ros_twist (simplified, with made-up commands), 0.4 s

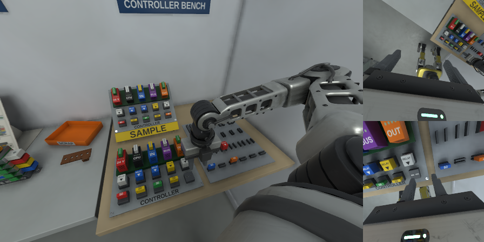R 288 -248 80, 0 0 -100, -31 -95 0, 41. L 364 174 472, 0 0 -100, 0 -100 0, 110. Base. Head -36 38. Camera 110 -50 476, 64 -46 -62, -58 -81 0

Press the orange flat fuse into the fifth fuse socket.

right_twist: {linear: {x: -0.059, y: -0.208, z: -0.001}, angular: {x: 0.00, y: 0.00, z: 0.00}}
right_gripper: {position: 0.041}
left_twist: {linear: {x: 0.000, y: 0.000, z: 0.000}, angular: {x: 0.00, y: 0.00, z: 0.00}}
left_gripper: {position: 0.110}
cmd_vel: {linear: {x: 0.000, y: 0.000}, angular: {z: 0.000}}
head: {pan: 0.00, tilt: 0.00}
